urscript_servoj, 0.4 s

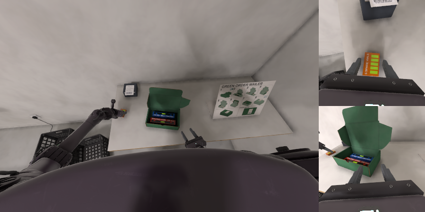R joints -4 53 -86 95 66 1 46, 326 -212 927, 92 25 -31, 26 -97 0, 54. L joints 21 33 -40 58 -25 -19 44, 575 275 830, 50 -16 -85, -30 -95 0, 64. Torso joints 939. Base. Head -5 59. Camera 123 -7 1634, 51 -5 -86, -9 -100 0
servoj([-0.0623, 0.9296, -1.5087, 1.6520, 1.1514, 0.0141, 0.7973]) # right
rq_move(129) # right
servoj([0.3666, 0.5712, -0.6995, 1.0154, -0.4348, -0.3353, 0.7674]) # left
rq_move(108) # left
set_torso([0.939])
set_base([0.000, 0.000, 0.0000])
set_head([-0.0915, 1.0267])

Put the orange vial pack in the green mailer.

servoj([-0.0623, 0.9303, -1.5086, 1.6517, 1.1511, 0.0147, 0.7983]) # right
servoj([0.3811, 0.5401, -0.7127, 0.9448, -0.4106, -0.3033, 0.7395]) # left
rq_move(109) # left
set_base([0.000, 0.000, 0.0001])
set_head([-0.0939, 1.0272])
